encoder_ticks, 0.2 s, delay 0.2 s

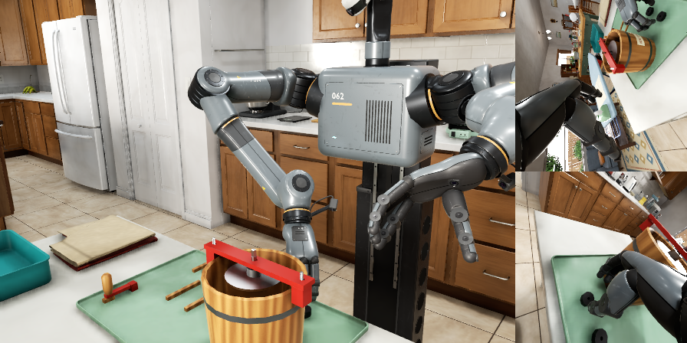R joints 91 41 -125 120 11 -41 108, 432 40 84, 0 0 -100, 77 64 0, 49, tips 17 14 124, 27 80 125, 6 80 125, -13 41 67. L joints 63 109 -69 124 113 -21 -71, 584 331 320, 69 15 -71, -21 98 0, 96, tips 17 13 122, 29 -106 123, 6 -107 125, -18 -107 121. Torso joints 717. Camera 1134 516 576, -73 -63 -26, -65 76 -3
3085,2515,629,3417,2170,1586,3272,49,17,14,124,27,80,125,6,80,125,-13,41,67,2769,3285,1263,3461,3331,1812,1238,96,17,13,122,29,-106,123,6,-107,125,-18,-107,121,717

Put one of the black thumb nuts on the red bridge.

3017,2499,631,3365,2120,1588,3275,50,17,14,124,27,79,125,6,80,125,-13,41,66,2769,3286,1263,3461,3331,1812,1237,96,17,13,122,29,-106,124,6,-107,125,-18,-107,121,717
